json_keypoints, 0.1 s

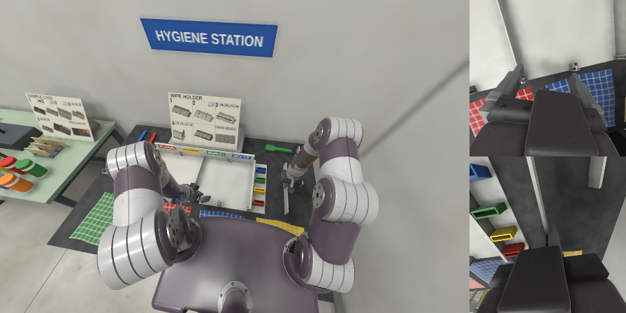R 412 -205 95, 0 0 -100, 0 -100 0, 8. L 289 233 117, 40 -18 -90, -38 -92 1, 94. Base. Camera 13 11 873, 57 9 -82, 16 -99 0
{"right": {"points": [411.3, -205.3, 214.8, 411.6, -191.7, 94.8, 411.7, -219.2, 94.9]}, "left": {"points": [241.1, 253.9, 224.6, 267.2, 179.8, 117.5, 310.6, 285.2, 115.8]}, "base": [0.0, 0.0, 0.000]}

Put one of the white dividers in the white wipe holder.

{"right": {"points": [416.0, -173.6, 233.0, 415.7, -163.6, 113.0, 415.8, -183.6, 113.0]}, "left": {"points": [241.3, 254.2, 224.6, 267.5, 180.0, 117.6, 310.8, 285.4, 115.7]}, "base": [-0.1, 0.1, 0.000]}
